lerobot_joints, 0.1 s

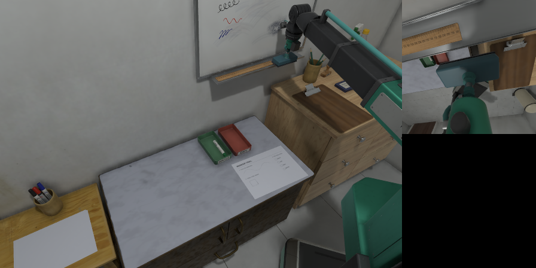R joints -34 97 163 148 1 -92 -11, 714 448 963, 6 6 -100, 71 -71 0, 0. Torso joints 559. Camera -382 494 1521, 67 22 -71, 30 -95 -2
{"j1.pos": -33.8, "j2.pos": 97.1, "j3.pos": 162.8, "j4.pos": 148.2, "j5.pos": 0.9, "j6.pos": -92.4, "j7.pos": -11.1, "grip.pos": 0, "t1.pos": 558.7}

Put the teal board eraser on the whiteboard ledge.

{"j1.pos": -30.9, "j2.pos": 96.7, "j3.pos": 181.4, "j4.pos": 167.0, "j5.pos": 0.9, "j6.pos": -92.0, "j7.pos": -14.0, "grip.pos": 0, "t1.pos": 558.7}
